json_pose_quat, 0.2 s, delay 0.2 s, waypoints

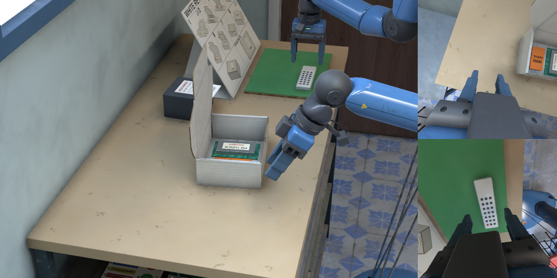R 354 -493 81, 0 0 -100, -98 18 0, 71. L 461 219 151, 50 -3 -87, -6 -100 0, 40. Base. Camera 492 1469 976, 7 -85 -52, -100 -7 -2
{"right": {"position": [0.354, -0.493, 0.081], "rotation": [0.002, 0.641, -0.768, 0.002], "gripper": 0.071}, "left": {"position": [0.461, 0.219, 0.151], "rotation": [0.007, 0.965, -0.030, 0.259], "gripper": 0.040}, "base": [0.000, 0.000, 0.000]}

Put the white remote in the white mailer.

{"right": {"position": [0.352, -0.492, 0.033], "gripper": 0.068}}
